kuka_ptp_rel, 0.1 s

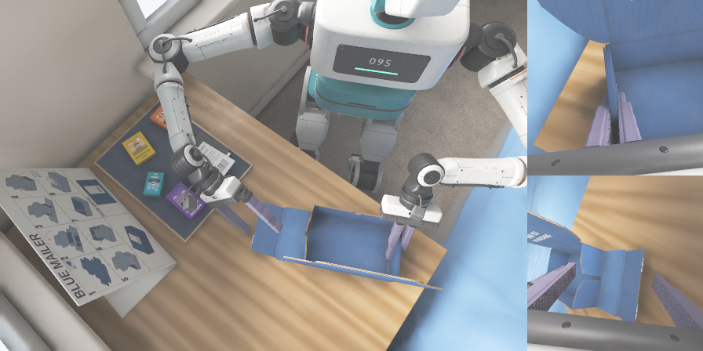R joints 73 69 -78 98 -58 47 -159, 535 -210 71, 34 72 -61, 1 -65 -76, 128. L joints 71 41 -81 121 -141 87 -102, 525 143 25, 62 2 -78, 1 -100 -1, 9. Torso joints 240. Base. Camera 712 -121 932, -35 -12 -93, -21 98 -5

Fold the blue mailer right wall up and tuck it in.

R: PTP_REL {A1 0.07, A2 -0.04, A3 0.01, A4 -0.05, A5 0.00, A6 0.07, A7 0.04}
L: GRIP(6.4)
